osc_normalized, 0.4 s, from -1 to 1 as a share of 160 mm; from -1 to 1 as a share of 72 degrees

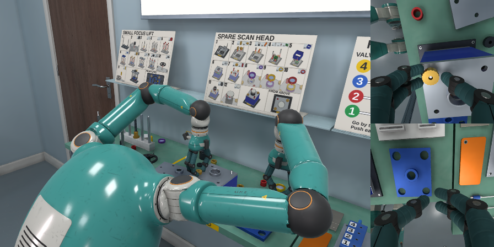R 367 -402 157, 1 0 -100, -1 -100 0, 7, tips 0 -13 146, 12 12 147, -12 12 147. L 351 -102 133, 0 -1 -100, 99 -16 0, 25, tips 0 22 145, 12 -20 146, -12 -20 147. Base. Camera -391 -651 651, 72 60 -34, 64 -77 0

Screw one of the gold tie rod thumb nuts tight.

[0.000, 0.000, 0.000, 0.000, 0.000, 0.000, 0.88, 0.000, 0.000, 0.000, 0.000, 0.000, 0.000, 0.000, 0.000, 0.000, -0.001, 0.012, -0.001, 0.002, 0.003, 0.669, 0.61, 0.000, 0.000, 0.000, 0.000, 0.000, 0.000, 0.000, 0.000, 0.000, 0.000, 0.000, 0.000]
